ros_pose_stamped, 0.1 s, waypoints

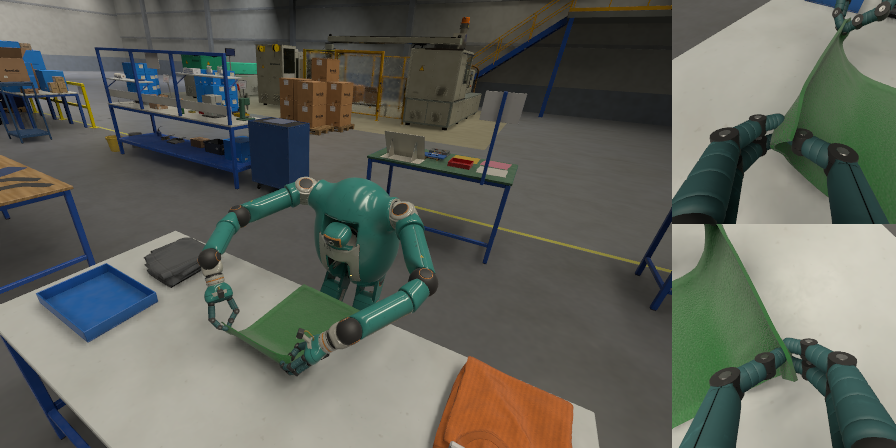R 653 -125 102, 25 51 -83, 90 -44 0, 0, tips 0 -5 142, 12 6 144, -12 7 144. L 657 130 98, 34 -68 -65, -90 -44 -1, 0, tips 0 4 141, 12 -7 144, -12 -7 145. Base. Camera 1177 568 909, -78 -44 -45, -51 86 5
right_pose: {position: {x: 0.6528, y: -0.1251, z: 0.1023}, orientation: {x: -0.811, y: -0.506, z: -0.250, w: 0.155}}
right_gripper: {position: 0.0000}
right_thumb: {thumb_x: 0.0000, thumb_y: -0.0047, thumb_z: 0.1418}
right_index: {index_x: 0.0115, index_y: 0.0058, index_z: 0.1437}
right_middle: {middle_x: -0.0115, middle_y: 0.0072, middle_z: 0.1440}
left_pose: {position: {x: 0.6568, y: 0.1304, z: 0.0977}, orientation: {x: 0.770, y: -0.480, z: 0.359, w: 0.220}}
left_gripper: {position: 0.0000}
left_thumb: {thumb_x: 0.0000, thumb_y: 0.0040, thumb_z: 0.1411}
left_index: {index_x: 0.0115, index_y: -0.0071, index_z: 0.1440}
left_middle: {middle_x: -0.0115, middle_y: -0.0070, middle_z: 0.1445}
base: {forward: 0.0000, left: 0.0000, turn_left: 0.000}

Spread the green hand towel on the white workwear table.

right_pose: {position: {x: 0.6504, y: -0.1256, z: 0.1043}, orientation: {x: -0.809, y: -0.510, z: -0.249, w: 0.155}}
right_thumb: {thumb_x: 0.0000, thumb_y: 0.0159, thumb_z: 0.1285}
right_index: {index_x: 0.0115, index_y: -0.0108, index_z: 0.1350}
right_middle: {middle_x: -0.0115, middle_y: -0.0101, middle_z: 0.1354}
left_pose: {position: {x: 0.6548, y: 0.1309, z: 0.1001}, orientation: {x: 0.766, y: -0.484, z: 0.361, w: 0.223}}
left_thumb: {thumb_x: 0.0000, thumb_y: -0.0160, thumb_z: 0.1283}
left_index: {index_x: 0.0115, index_y: 0.0095, index_z: 0.1355}
left_middle: {middle_x: -0.0115, middle_y: 0.0117, middle_z: 0.1346}
base: {forward: 0.0351, left: 0.0000, turn_left: 0.000}
